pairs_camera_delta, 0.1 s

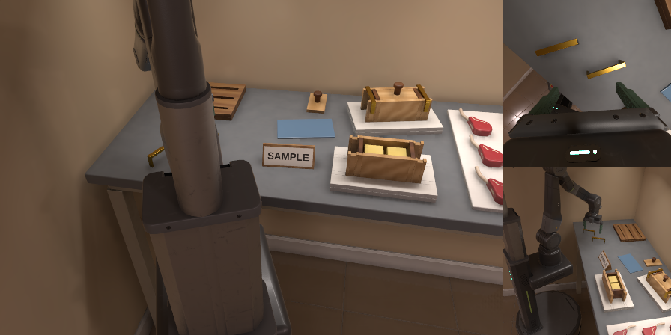R -155 -99 1088, 6 78 63, 75 -45 49, 110. Base. Camera 704, -4 -78 -63

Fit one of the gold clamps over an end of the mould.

position x=-54 y=-2 z=+13 rotation rx=-0.5 ry=-5.1 rz=-3.2 grip=+1 | base forward=+0 left=+0 turn_left=+0.0
